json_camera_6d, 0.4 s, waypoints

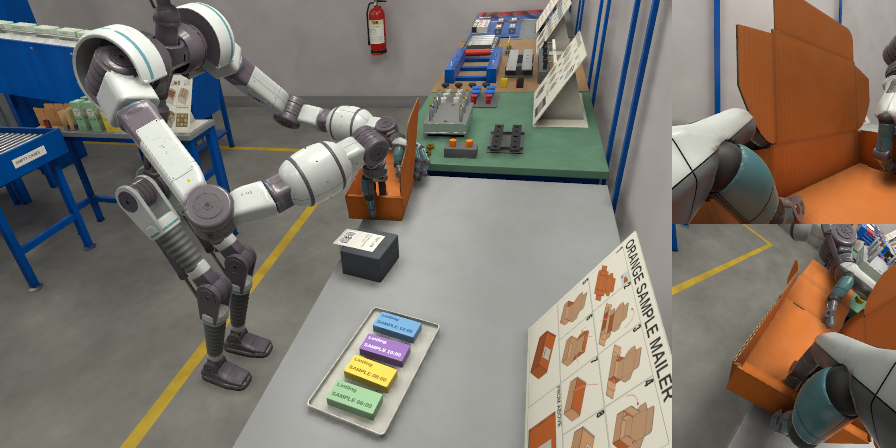R 116 -40 1487, 5 94 34, 32 -34 89, 7, tips 22 47 152, 30 71 154, 6 77 151. L 249 -159 1657, -1 96 -29, -66 21 72, 35, tips 28 -32 152, 29 -89 156, 6 -86 154. Base. Camera 1565, -10 -85 -51
{"right": {"position": [0.116, -0.040, 1.487], "rotation": [-0.947, -0.062, 0.316, 0.318, -0.338, 0.886], "gripper": 0.007, "thumb": [0.022, 0.047, 0.152], "index": [0.030, 0.071, 0.154], "middle": [0.006, 0.077, 0.151]}, "left": {"position": [0.249, -0.159, 1.657], "rotation": [-0.753, -0.201, -0.626, -0.658, 0.211, 0.723], "gripper": 0.035, "thumb": [0.028, -0.032, 0.152], "index": [0.029, -0.089, 0.156], "middle": [0.006, -0.086, 0.154]}, "base": [0.000, 0.000, 0.000]}

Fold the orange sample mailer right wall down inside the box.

{"right": {"position": [0.118, -0.035, 1.490], "rotation": [-0.949, -0.063, 0.309, 0.312, -0.327, 0.892], "gripper": 0.009, "thumb": [0.022, 0.045, 0.151], "index": [0.029, 0.072, 0.154], "middle": [0.006, 0.078, 0.151]}, "left": {"position": [0.249, -0.146, 1.658], "rotation": [-0.764, -0.261, -0.590, -0.645, 0.279, 0.712], "gripper": 0.038, "thumb": [0.021, -0.026, 0.153], "index": [0.029, -0.084, 0.155], "middle": [0.006, -0.086, 0.154]}, "base": [0.000, 0.000, 0.000]}
